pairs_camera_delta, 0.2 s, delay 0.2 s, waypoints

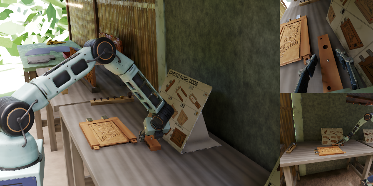R 46 195 1769, -15 41 90, 97 -11 21, 64. Base. Camera 686, -5 -96 -26

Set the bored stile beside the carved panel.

position x=+0 y=+0 z=-1 rotation rx=+0.0 ry=+0.1 rz=+0.0 grip=-30 | base forward=+0 left=+1 turn_left=+0.0
